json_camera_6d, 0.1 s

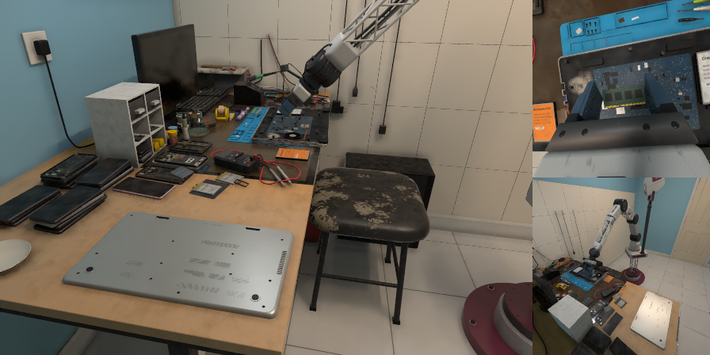R 69 -248 1279, -66 61 44, 17 -45 88, 66. Camera 453, 0 -89 -46
{"arm": {"position": [0.069, -0.248, 1.279], "rotation": [-0.732, -0.654, -0.192, 0.172, -0.449, 0.877], "gripper": 0.066}}

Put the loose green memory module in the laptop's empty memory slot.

{"arm": {"position": [0.072, -0.250, 1.317], "rotation": [-0.725, -0.660, -0.196, 0.171, -0.449, 0.877], "gripper": 0.057}}
